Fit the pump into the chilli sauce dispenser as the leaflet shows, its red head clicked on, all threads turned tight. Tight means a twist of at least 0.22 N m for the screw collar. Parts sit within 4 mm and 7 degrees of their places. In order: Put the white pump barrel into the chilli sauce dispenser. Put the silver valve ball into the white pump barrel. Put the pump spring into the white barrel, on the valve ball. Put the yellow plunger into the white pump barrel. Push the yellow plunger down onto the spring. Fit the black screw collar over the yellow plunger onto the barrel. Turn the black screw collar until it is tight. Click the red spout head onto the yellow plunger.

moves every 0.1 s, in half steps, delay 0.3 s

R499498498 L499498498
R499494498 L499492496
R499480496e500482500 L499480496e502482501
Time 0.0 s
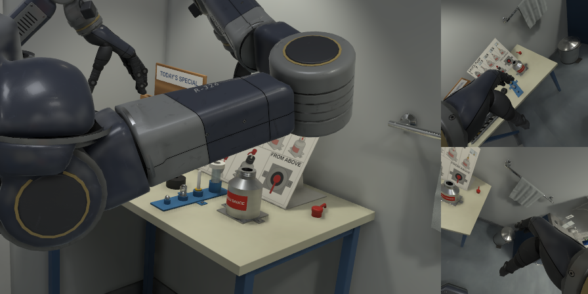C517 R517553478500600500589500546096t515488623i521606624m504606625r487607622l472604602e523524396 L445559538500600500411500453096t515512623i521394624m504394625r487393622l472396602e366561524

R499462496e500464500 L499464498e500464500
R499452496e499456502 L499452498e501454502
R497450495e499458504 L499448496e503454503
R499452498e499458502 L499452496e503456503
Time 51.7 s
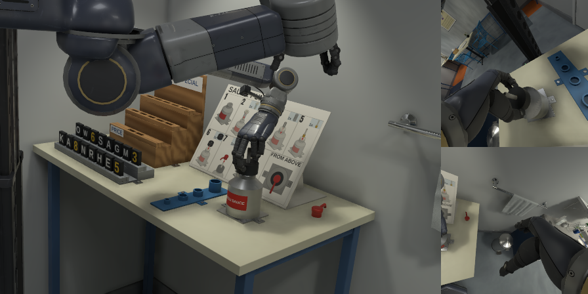C517 R542537530500600500598500522096t515488623i521606624m504606625r487607622l472604602e526509450 L523611587500600500568500574050t516488624i524423625m506423625r490457556l478458551e468545610

L498498499502514499500
hold
Lt499477496
Lt499481498i498511499m500510498
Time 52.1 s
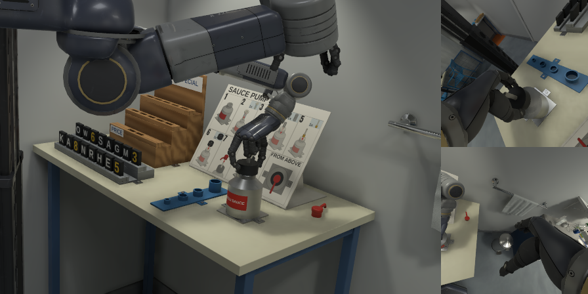C517 R542538530500600500598500522096t515488623i521606624m504606625r487607622l472604602e526509450 L523611587500600499592500539050t516488624i524423625m506423625r490457556l478458551e477542605

L499498498t500492499i499504499m500504499
L499498498500496500500t501501500i500499500m500499500
L501498498500488500500t501502500i500498500m500498500
L501498498502482501500t501503500i500497500m500497500e500498500
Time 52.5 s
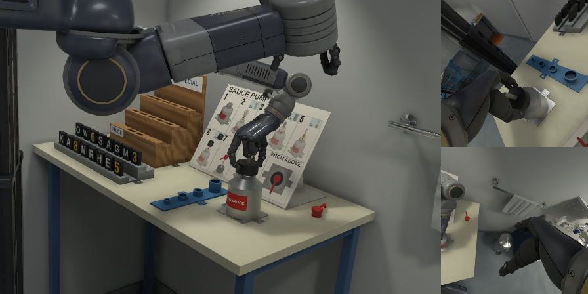C517 R542537530500600500598500522096t515488623i521606624m504606625r487607622l472604602e526509450 L523611587500600500592500539051t515488624i524422626m506422625r490457556l478458551e477542605

L501498498502468501500t501504500i500497500m500497500
L499498498500450500500t500506500i500491500m500492500r500501504l500502503
L499498498500428500500t499504500e457516524
L497498497500408500500t499502500i499495500m500495500r500502507l501502506e438516533
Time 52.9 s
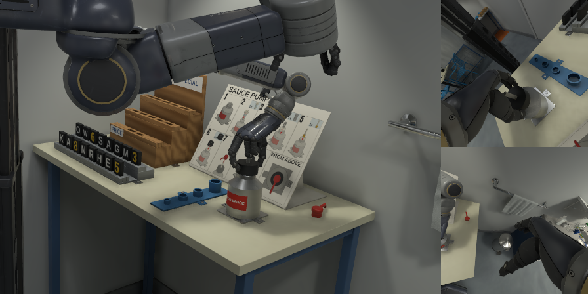C517 R542538530500600500598500522096t515488623i521606624m504606625r487607622l472604602e526509450 L523611587500600500585500553058t516491624i524419625m506419625r490457556l478458551e476542606

L497498497500398500500r500500504l500500504e422514537
L497498497500396500500t500499500r499499503l501500502
L499498498501394498500i500501500r500500502l500500502e403516530
L499498498501394498500
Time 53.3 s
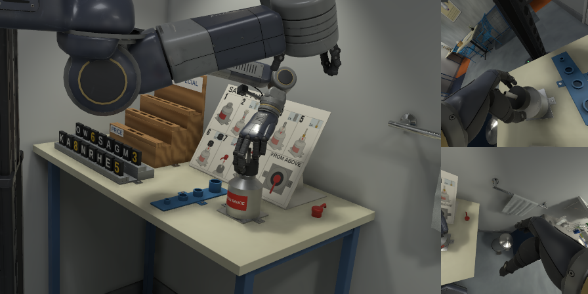C517 R542538530500600500598500522096t515488623i521606624m504606625r487607622l472604602e526509450 L524611587499600501544500590068t515495624i524412625m506412625r490459561l478460555e467545610

L497498497498396499500e400498517
L499498498501396498500r500501501l500500501
L499498496501408498500r500501501e434470508
L499498496501422498500r500501501l501500501e461444506
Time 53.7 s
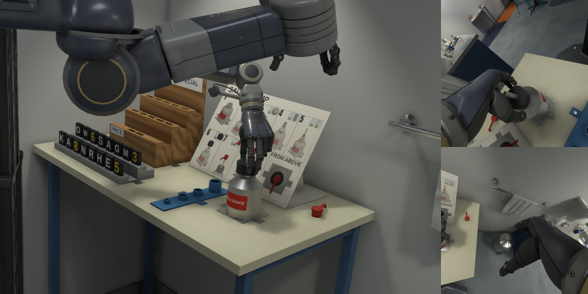C517 R542537530500600500598500522096t515488623i521606624m504606625r487607622l472604602e526509450 L524611587499600500465500594067t515494624i524412625m506412625r490459564l478460558e445548617

L499500498500430500500r500500501
L499498498500440500500r500500501e504428501
L499498498500450500500l500501501e521424497
L499498498500456500500e531426494
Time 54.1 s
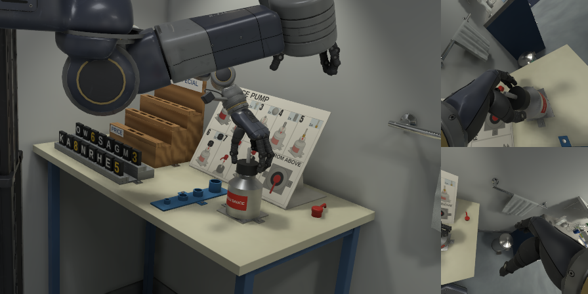C517 R542537530500600500598500522096t515488623i521606624m504606625r487607622l472604602e526509450 L524611587500600500414499552067t515494624i524412625m506412625r490460565l479460559e431540619

L497498495498458499500
L497498495498458499500
L499500496500446500500
L501498498500430500500
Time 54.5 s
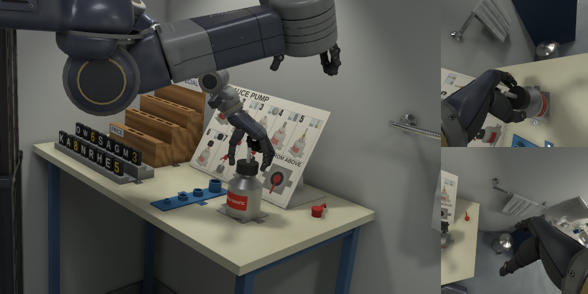C517 R542538530500600500598500522096t515488623i521606624m504606625r487607622l472604602e526509450 L523611587499600500401499517067t515494624i524412625m506412625r490460566l479461560e434524618

Re500500500 L502496501502420499500e524576502
L502498501502408499500e557564496
L500498500500398500500
L501498498500394500500e599558476
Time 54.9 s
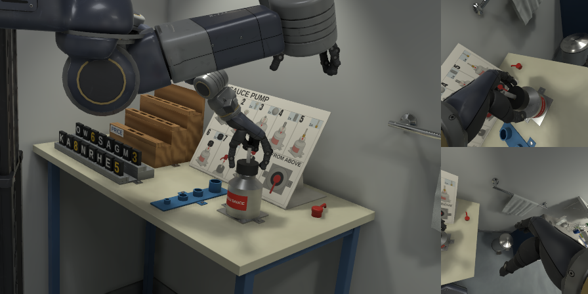C517 R541537531500600500598500522096t515488623i521606624m504606625r487607622l472604602e526509450 L523611587500600499407499464067t515494624i524412625m506412625r490460566l479461560e435536619

L499500498501394502500
L496500499501394502500e600546458
L495500497501394502500e595506461
L495500497501394502500e593466462
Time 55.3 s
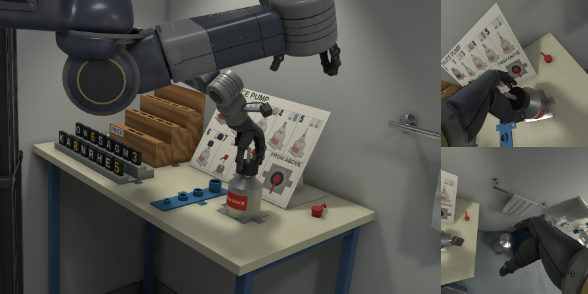C517 R542538530500600500598500522096t515488623i521606624m504606625r487607622l472604602e526509450 L524610587501600499450500413067t515494624i524412625m506412625r490460566l479461560e449546617

L497498497499400502500e579448465
L499496496499418502500e560450470
L499496498499438502500e541462476
L499498498500468500500
